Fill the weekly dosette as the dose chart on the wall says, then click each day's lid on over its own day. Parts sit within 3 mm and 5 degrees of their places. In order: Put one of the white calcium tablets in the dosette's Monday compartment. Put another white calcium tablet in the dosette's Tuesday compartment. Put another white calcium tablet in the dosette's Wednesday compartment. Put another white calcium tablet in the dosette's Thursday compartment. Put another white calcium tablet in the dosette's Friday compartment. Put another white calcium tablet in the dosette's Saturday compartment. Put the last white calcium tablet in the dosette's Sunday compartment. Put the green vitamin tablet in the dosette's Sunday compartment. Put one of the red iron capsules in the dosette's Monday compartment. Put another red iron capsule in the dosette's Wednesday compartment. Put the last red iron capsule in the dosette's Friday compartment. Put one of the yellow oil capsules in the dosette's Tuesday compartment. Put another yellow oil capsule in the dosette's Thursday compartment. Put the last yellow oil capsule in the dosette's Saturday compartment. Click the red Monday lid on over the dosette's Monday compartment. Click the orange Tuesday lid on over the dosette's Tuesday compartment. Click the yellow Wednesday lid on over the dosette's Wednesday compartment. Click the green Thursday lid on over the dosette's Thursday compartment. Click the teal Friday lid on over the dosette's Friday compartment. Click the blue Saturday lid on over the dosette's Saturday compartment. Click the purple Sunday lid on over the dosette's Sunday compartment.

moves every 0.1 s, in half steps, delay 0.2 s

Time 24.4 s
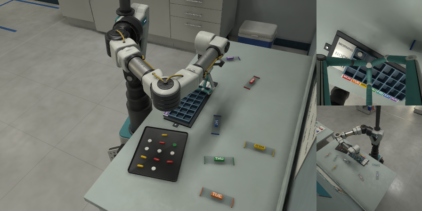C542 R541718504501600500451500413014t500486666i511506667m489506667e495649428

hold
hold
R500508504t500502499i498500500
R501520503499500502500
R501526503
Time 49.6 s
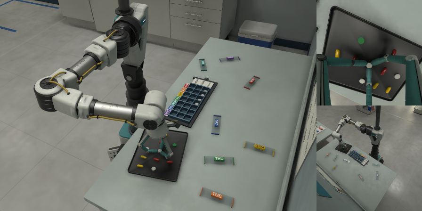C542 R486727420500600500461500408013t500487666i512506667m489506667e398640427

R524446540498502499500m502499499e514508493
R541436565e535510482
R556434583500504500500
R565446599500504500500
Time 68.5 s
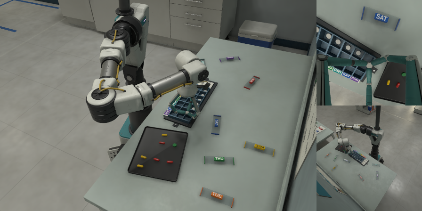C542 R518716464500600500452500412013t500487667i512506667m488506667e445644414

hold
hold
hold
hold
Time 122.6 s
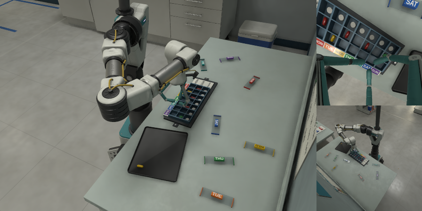C542 R508714481500600500452500412027t500480668i517510668m483509667e452644415

R495498497
hold
hold
hold
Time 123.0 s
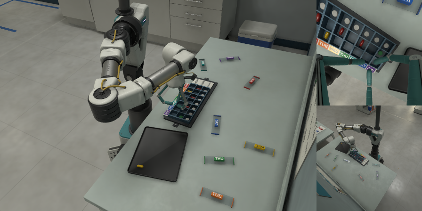C542 R506714478500600500452500412027t500480668i517510668m483510667e445644414

hold
R499486502
R499474502500502500500
R492458497500516500500
R485452490500532500500
R473458483500552500500
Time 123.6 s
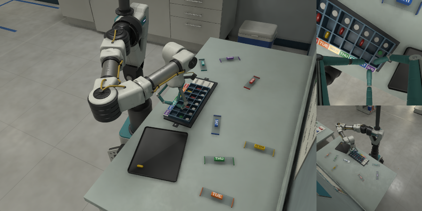C542 R506712478500600500451500413027t500480668i517510668m483510667e445643414

R466470476500566500500
R461484472500574500500
R457490470499578502500
R456496469499580502500
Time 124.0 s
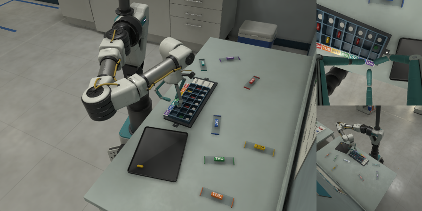C542 R503707476500600500434500425027t500480668i517510668m483510667e440642414

R456496469499580502500
R456498469498580499500
R456498472498580499500
R456498472498580499500
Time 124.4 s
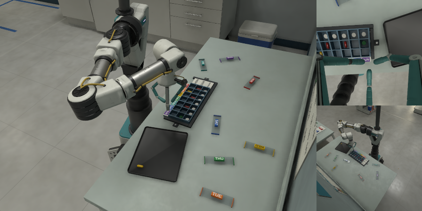C542 R496706470500600500409500459027t500480668i517510668m483510667e428642416

R456498472500580500500
R455496471500580500500e411504531
R455496471500580500500
R454496472500580500500
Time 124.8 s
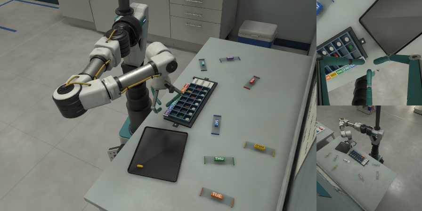C542 R490706465500600500400500501027t500480668i517510668m483510667e415641419

R455498473500580500500
R455498473499580502500
R455498473499580502500
R455498473499580502500e424502544
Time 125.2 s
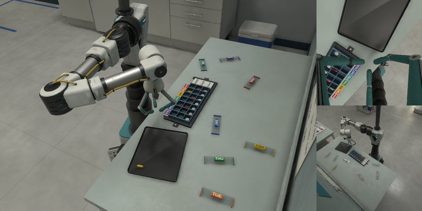C542 R483706461500600500410500543027t500480668i517510668m483510667e402642424

R452498474500580500500e424506551
R452498474500580500500e423506553
R452498474500580500500e426504555
R454498475498580499500e431504555
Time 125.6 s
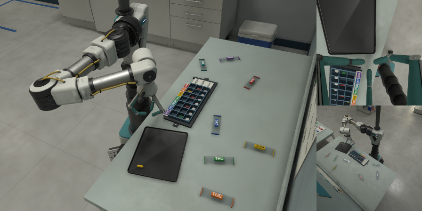C542 R475706455500600500440500580027t500480668i517510668m483510667e389642432

R453498477498580499500
R453496477498580499500
R451496476500580500500
R451496476500580500500e445500560
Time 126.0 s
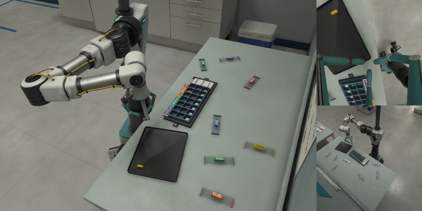C542 R469706452500600500474500596027t500480668i517510668m483510667e381642438

R451498476500578500500e449500560
R455498478499576502500e454500553
R460498481499570502500e460496548
R470498488500560500500e470496540
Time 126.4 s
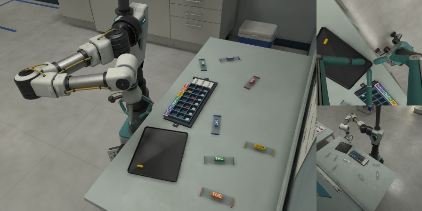C542 R461706448500600500516500599027t500480668i517510668m483510667e373642447

R478498490500548500500e479498529
R487498494500532500500
hold
hold
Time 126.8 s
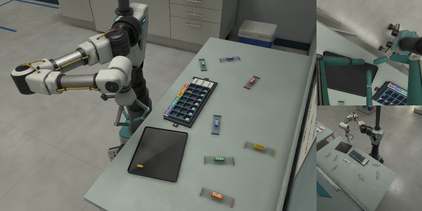C542 R455706445500600500551500586027t500480668i517510668m483510667e367641454

hold
hold
hold
hold
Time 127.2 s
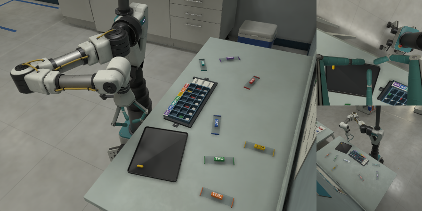C542 R455706444500600500555500583027t500480668i517510668m483510667e367641455

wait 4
R484498485500486500500
R462498463500470500500
R431498437500450500500e458512566
R407498416500436500500e452516578
R392498402500426500500e458518576
R386498396500422500500e464514567
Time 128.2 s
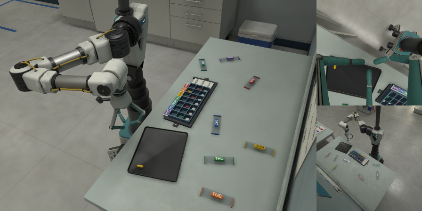C542 R450706440500600500545500590027t500480668i517510668m483510667e364641459

R385498395497420501500e475510553
R386498396497420501500e482506539
R392498402497422501500e488502526
R403498411499426502500e495500511
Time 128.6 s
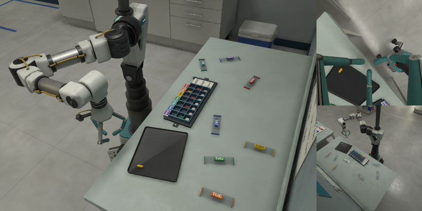C542 R434706424500600501507499600027t500480668i517510668m483510667e358644470

R426498431499438502500
R446496451499450502500
R471496472497468501500
hold
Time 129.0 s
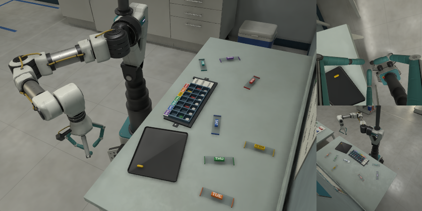C542 R418706409500600501468499595027t500480668i517510668m483510667e356644474

R495498497
hold
hold
hold
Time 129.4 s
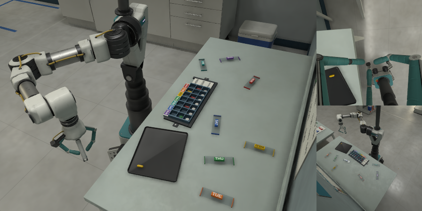C542 R414706406500600500455500589027t500480668i517510668m483510667e356644474

hold
B500500501
B500501504
B501503509
B501504514
B501505519
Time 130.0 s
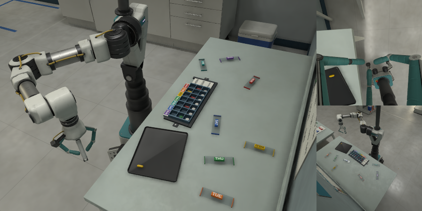C542 R415706405500600500454500589027t500480668i517510668m483510667e357644473

B501507524
B501509528
B502510533
B502510537
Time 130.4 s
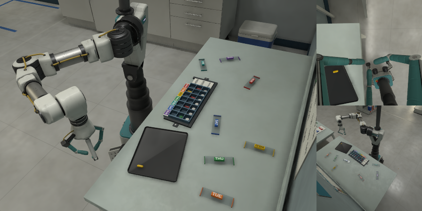C542 R424706406500600500450500587027t500480668i517510668m483510667e362644471

B502511542
B502513546
B502515551
B502516555
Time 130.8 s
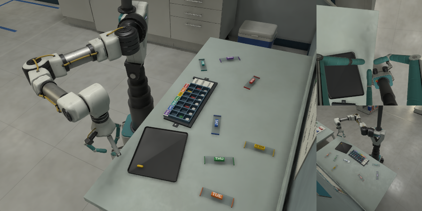C542 R445706408500600500440500580027t500480668i517510668m483510667e378644465

B502517558
B503518562
B503519565
B503519569
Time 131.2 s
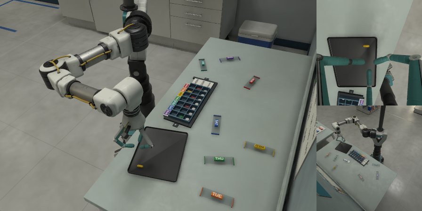C542 R473706416500600500428500569027t500480668i517510668m483510667e399644460

B502520572
B502521575
B503523577
B503523580
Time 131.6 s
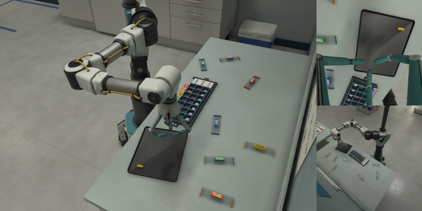C542 R502706428500600500417500555027t500480668i517510668m483510667e418644459

B503524582
B503524584
B503525586
B503525588
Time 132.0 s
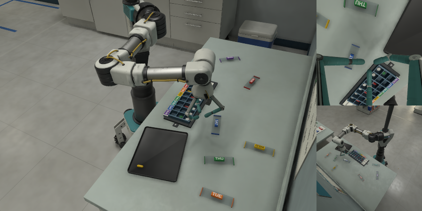C542 R539706456500600500405500532027t500480668i517510668m483510667e453643466

B503525589
B503526589
B502526590
B503526590
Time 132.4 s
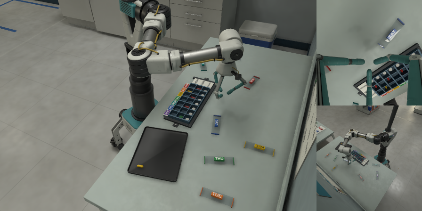C542 R564706487500600500400500510027t500480668i517510668m483510667e475643475

B503526591
B503526590
B502526590
B503526590
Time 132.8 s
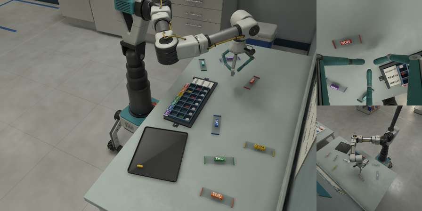C542 R584706529500600500401500484027t500480668i517510668m483510667e501643495

B503526589
B503525587
B503524586
B503524584
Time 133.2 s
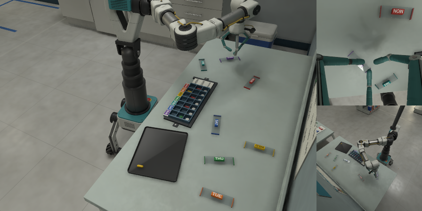C542 R592706575500600500409500458027t500480668i517510668m483510667e521643520

B503524582
B502523580
B502522578
B503522575
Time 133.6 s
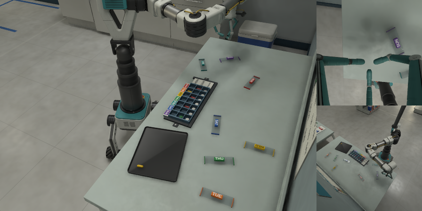C542 R589706619500600500422500437027t500480668i517510668m483510667e533643548

B503521572
B503520569
B502519566
B502518563
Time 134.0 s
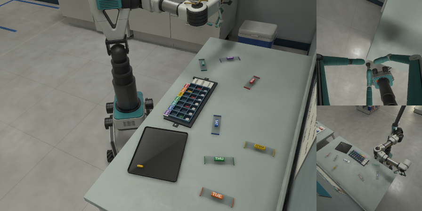C542 R576706656500600500438500422027t500480668i517510668m483510667e538644575

B502517559
B502515555
B502514551
B502513547
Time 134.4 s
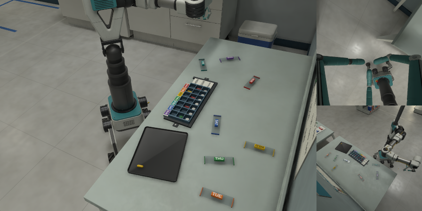C542 R560706684500600500453500412027t500480668i517510668m483510667e538644598

B502512542
B502511538
B502510533
B502508529
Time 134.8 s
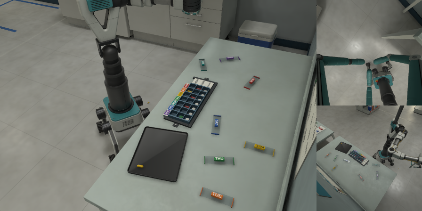C542 R545706704500600500466500406027t500480668i517510668m483510667e534644615

B501507524
B501506519
B500504514
B500502510
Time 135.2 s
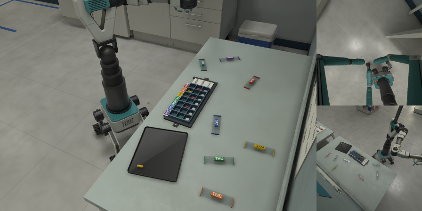C542 R533706715500600500474500403027t500480668i517510668m483510667e531644625

hold
hold
hold
hold
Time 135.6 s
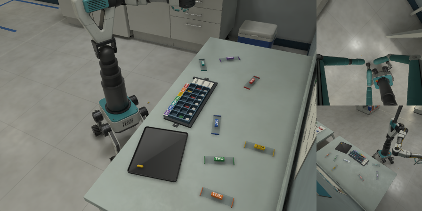C542 R530706718500600500477500403027t500480668i517510668m483510667e530644629

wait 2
R496498502
R496498507498500499500
R491500513496498495500
R488502523494498494500
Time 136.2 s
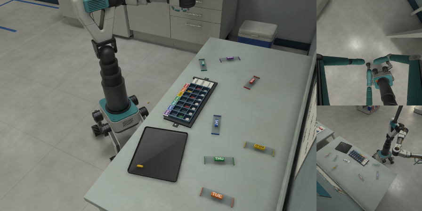C542 R530706718500600500477500403027t500480668i517510668m483510667e530644628

R482506531493498493500e514474556
R477510540489498491500e516470567
R472514546488496490500e516464586
R464520553486496489500e515464595
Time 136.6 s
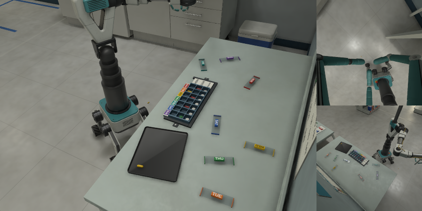C542 R528707721503600497478498403027t500480668i517510668m483510667e532640635

R458528558485494486500e511464612
R449538560484494485500e507466621
R443550563484492485500e500470636
R439562565485490483500e493478643
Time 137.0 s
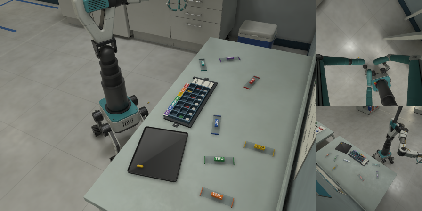C542 R524710729509599490480492402027t500480668i517510668m483510667e534634651

R434576572486486484500e485486652
R430590579488482485500e476498658
R427604587491476487500e466512664
R427622595497470491500e457524658
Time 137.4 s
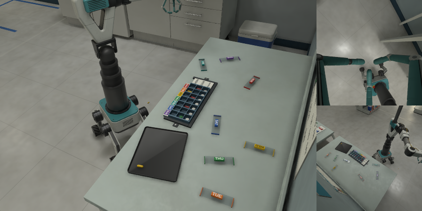C542 R517718738518597483483485402027t500480668i517510668m483510667e533631667

R422640602500464496500e447542656
R418658604504458500500e438556648
R412676600507454504500
R406692587507452507500
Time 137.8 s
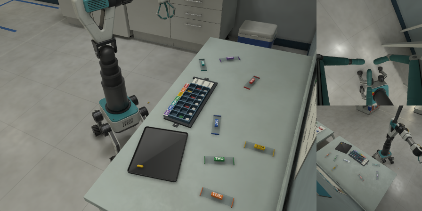C542 R506736753526595482496482402027t500480668i517510668m483510667e527634693

R400706566507452512500
R395714544506452513500
R393720519505454515500e424630565
R393720493505456518500e426640545
